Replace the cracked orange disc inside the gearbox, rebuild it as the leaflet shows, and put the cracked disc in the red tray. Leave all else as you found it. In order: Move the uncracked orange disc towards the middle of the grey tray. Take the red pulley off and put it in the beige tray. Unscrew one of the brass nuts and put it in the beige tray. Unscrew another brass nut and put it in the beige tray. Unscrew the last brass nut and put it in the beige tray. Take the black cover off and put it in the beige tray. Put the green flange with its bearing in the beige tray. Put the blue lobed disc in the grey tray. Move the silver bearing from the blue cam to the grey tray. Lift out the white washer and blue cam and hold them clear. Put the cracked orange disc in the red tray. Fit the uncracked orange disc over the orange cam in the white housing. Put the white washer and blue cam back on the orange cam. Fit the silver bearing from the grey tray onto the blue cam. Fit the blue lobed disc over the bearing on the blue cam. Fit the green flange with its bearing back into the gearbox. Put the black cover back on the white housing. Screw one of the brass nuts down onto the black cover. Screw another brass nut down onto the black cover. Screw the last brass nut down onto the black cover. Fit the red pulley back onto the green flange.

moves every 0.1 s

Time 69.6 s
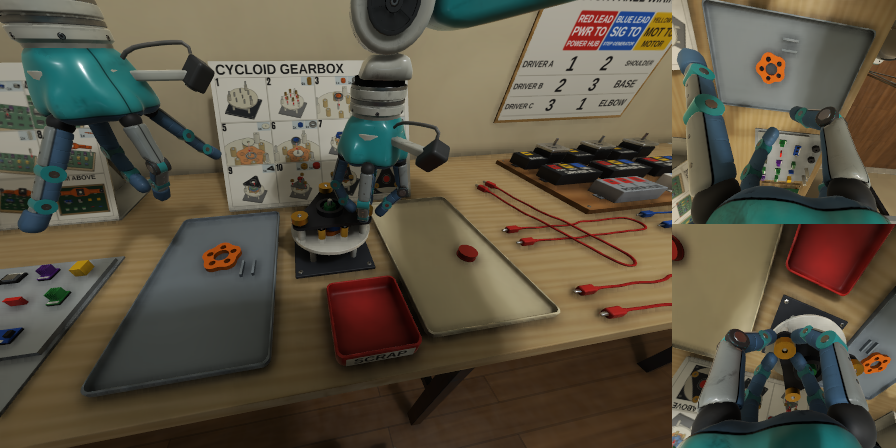C538 R511550318500600500404500529027t500480623i520500623m500520623r480500623e581479308 L446533307500600500589500454022t500518623i592500612m500482623r409500613e385475268 E490538

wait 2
R500499499500500500500
hold
Rt500504500i495500499m500497500r503500500
R500498499500499500500t500505500i494500499m500496500
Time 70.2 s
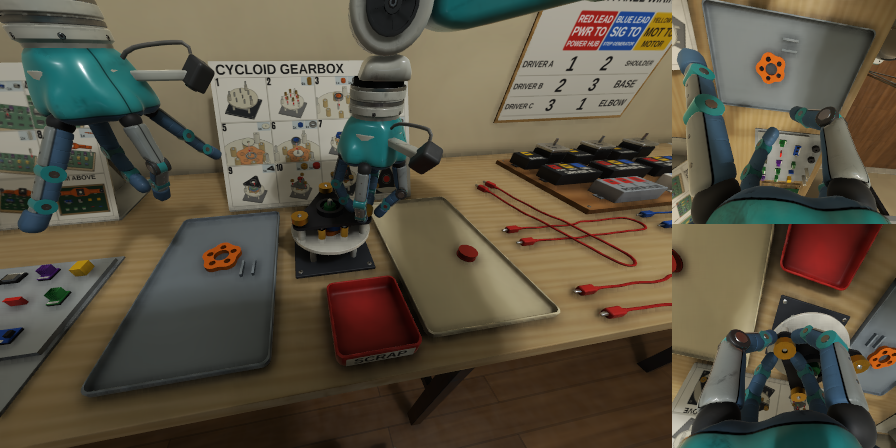C538 R511550318500600500406500533024t500482623i519500623m500519623r481500623e581479308 L446533307500600500589500454022t500518623i592500612m500482623r409500613e385475268 E490538

R500498499500497500500i495500500m500498500r504500501
R501498499500496500500t500503500i501500500m500501500r501500500
R501499499500494500500t500505498i493500497m500492497r507500497
R500499500501479500500t500509495i485500492m500484492r514500492
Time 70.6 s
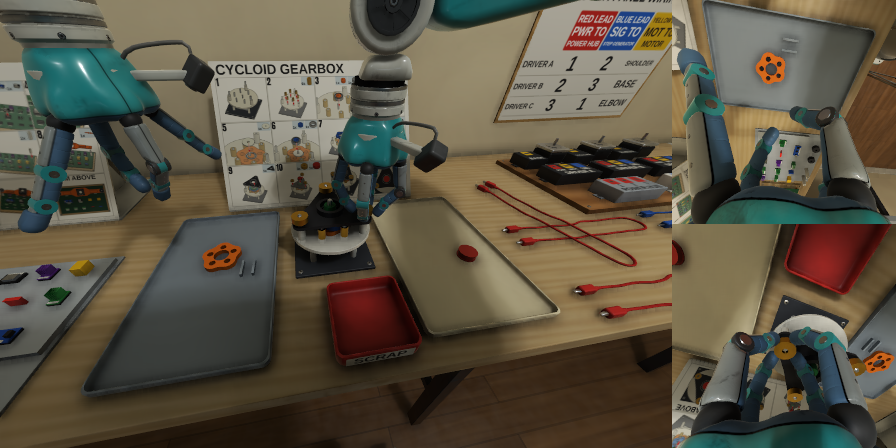C538 R511550318500600500403500523021t500485623i517500623m500519623r483500623e581479308 L446533307500600500589500454022t500518623i592500612m500482623r409500613e385475268 E490538

R500499499501463500500r513500493
R500498499500454500500m500485493r512500494e498494501
R500498499500450500500
R500498499500448500500i487500494
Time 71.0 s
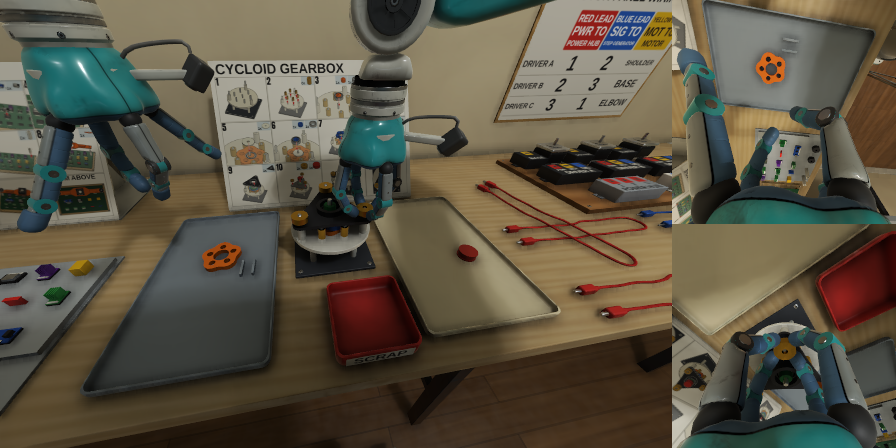C538 R511550318500600501411500455020t500485622i516500622m500518623r483500622e581477308 L446533307500600500589500454022t500518623i592500612m500482623r409500613e385475268 E490538

R500498499500448500500t500508496m500485493r513500494
R500498499500448499500t500509495i485501492m500483491r515501492e497493501
R500498498501447499500t500511494i483501490m500481490r517501491
R500498498500448500500i482501490m500480490r517501491
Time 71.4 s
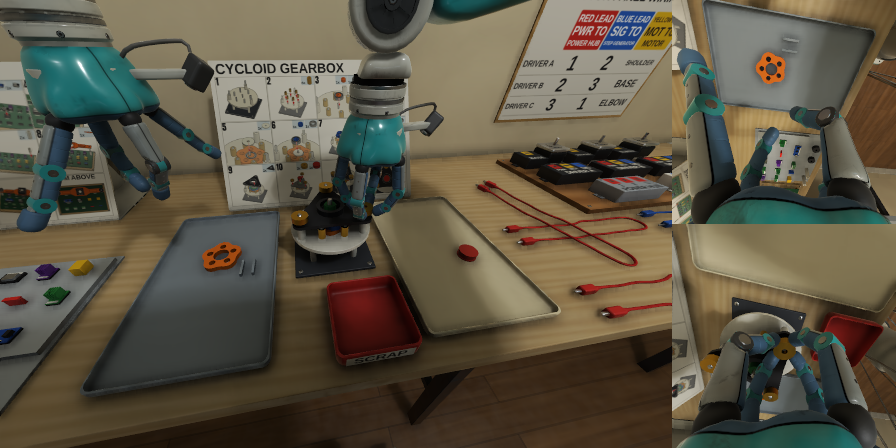C538 R510549318500600501470501405019t500485622i516500622m500518622r483500622e580475308 L446533307500600500589500454022t500518623i592500612m500482623r409500613e385475268 E490538

R501499498500448500500i482501490m500481490r517501491
R501499498500449500500t500512494i482501491r517501491
R501499498500448500500e500496500
R501499498500448500500
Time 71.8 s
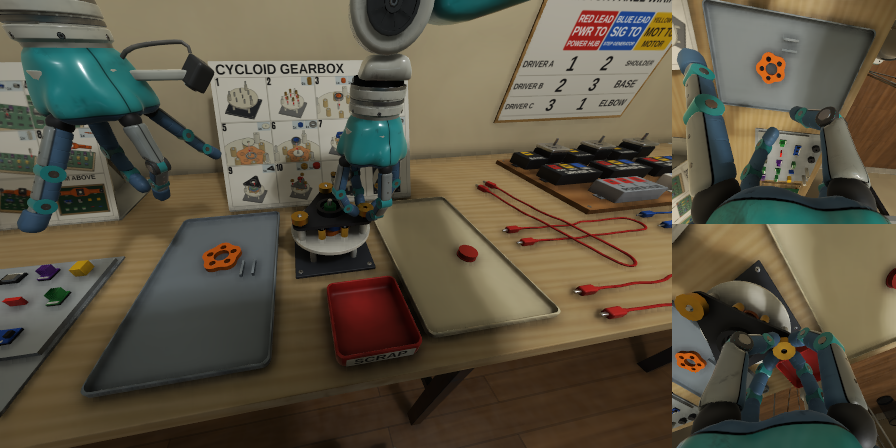C538 R510550318499600501546501411019t500485623i516500622m500517622r483500622e580475308 L446533307500600500589500454022t500518623i592500612m500482623r409500613e385475268 E490538

R501498498500448499500
R502499498500448499500
R502499498500452500500
R502498498500470500500e501497500
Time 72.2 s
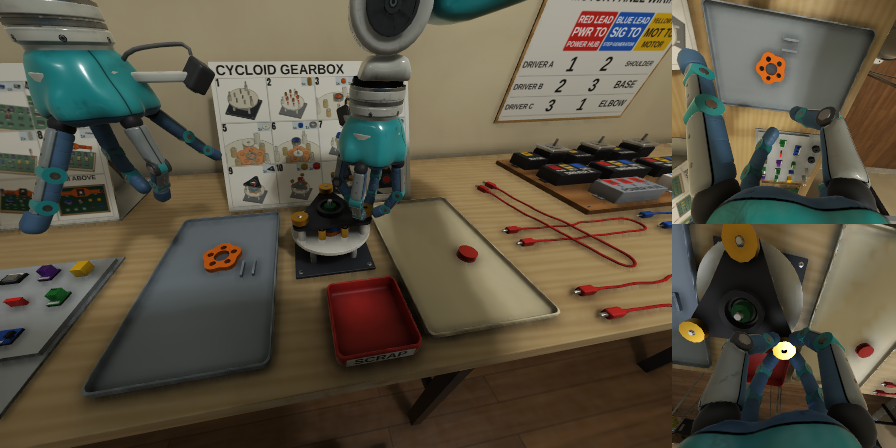C538 R510550318499600500593501463019t500484623i516500623m500517622r483500622e580474308 L446533307500600500589500454022t500518623i592500612m500482623r409500613e385475268 E490538

R502497498500489500500
R502496498
hold
hold
hold
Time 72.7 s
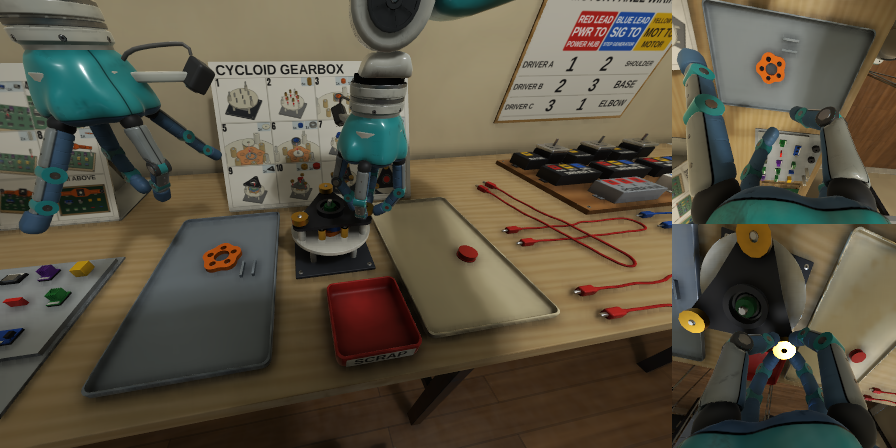C538 R510549318499600500595501468019t500484623i516500623m500517622r483500622e580473308 L446533307500600500589500454022t500518623i592500612m500482623r409500613e385475268 E490538

R503487498500505499500
R504478496500511499500
R508481493500528500500t500513493i482500490m500483491
R511490492500544500500t500508496i487500494m500488495r511500495
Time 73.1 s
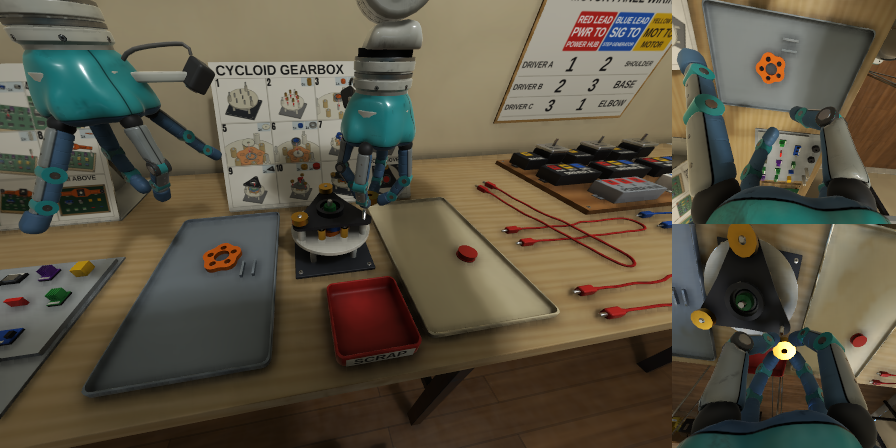C538 R511544317500600501590500456019t500485623i516500623m500517622r483500622e582470308 L446533307500600500589500454022t500518623i592500612m500482623r409500613e385475268 E490538

R513495492500552500500t500509495i486500493m500487494r512500494e511495498
R512497491500553500500t500510495i484500492m500485493r514500493
R512498490500553500500t500512494i483500491m500482491r516500492
R512498491500553500500i482500490m500481490r517500491
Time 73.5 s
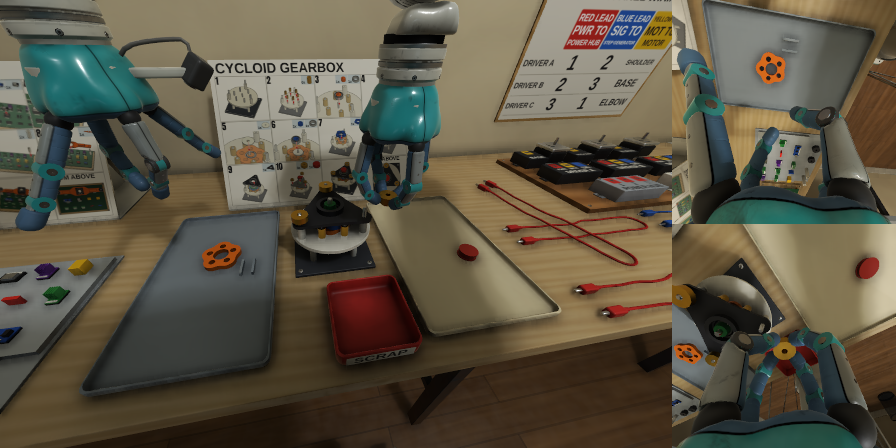C538 R517541313500600501524501403019t500485622i516500623m500518623r483500622e588468307 L446532307500600500589500454022t500518623i592500612m500482623r409500613e385475268 E490538

R513498491500553500500
R513498491500553500500
R512498491500554500500
R512499490500553500500e513501496
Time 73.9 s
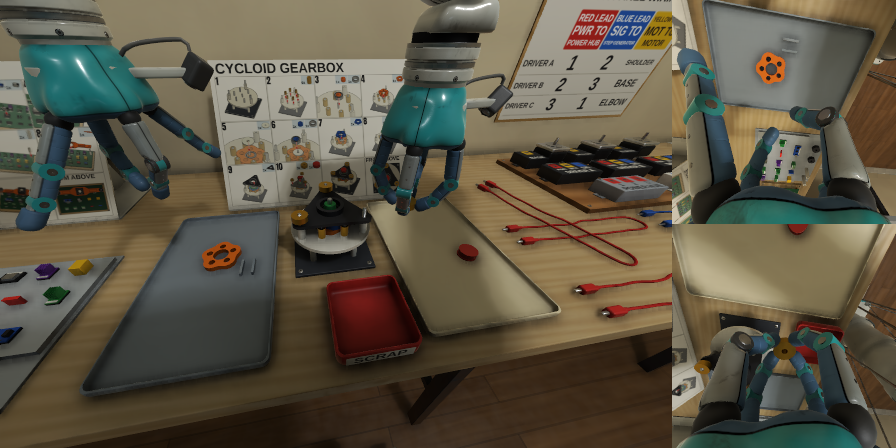C538 R523541310500600501446501416019t500485622i516500623m500518623r483500622e593469306 L446533307500600500589500454022t500518623i592500612m500482623r409500613e385475268 E490538

R514504489500548500500e515503495
R517511488500542500500e516506494 Le500503500
R521521485499536500500e519512493
R523527484499531500500
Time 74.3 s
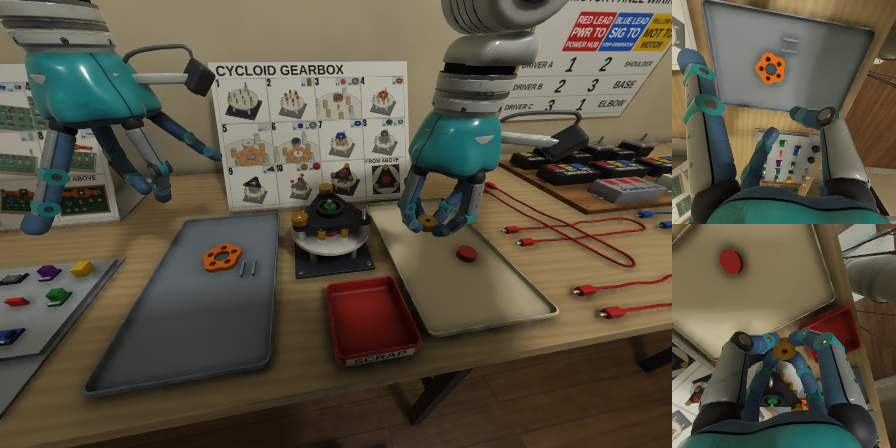C538 R530547305500600500406500465019t500485622i516500622m500518623r483500622e600472303 L446533307500600500589500454022t500518623i592500612m500482623r409500613e385476268 E490538

R523528484500528500500t500510495i485501492m500484492r514501493
R522527484501526500500t500508496i487501494m500487494r512501495
R516524488500519500500i487501494
R509522493500511500500r512501494
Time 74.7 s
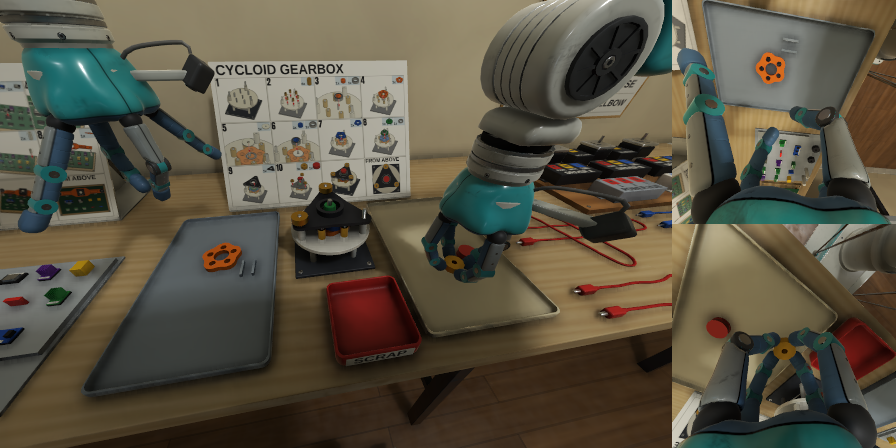C538 R539560299500600500400500501020t500485622i516500623m500518623r483500622e608480299 L446533307500600500589500454022t500518623i592500612m500482623r409500613e385476268 E490538

R504520497500505500500i487501494r512501494
R501518499
R500514500
R500509499
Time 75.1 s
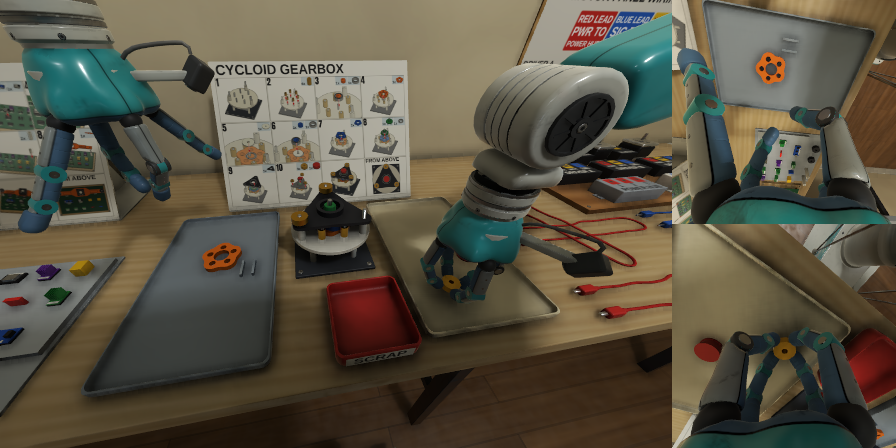C538 R540567298500600500400500506020t500485622i516500623m500518623r483500622e607486298 L446533307500600500589500454022t500518623i592500612m500482623r409500613e385476268 E490538

R500505499
R500504499
hold
hold
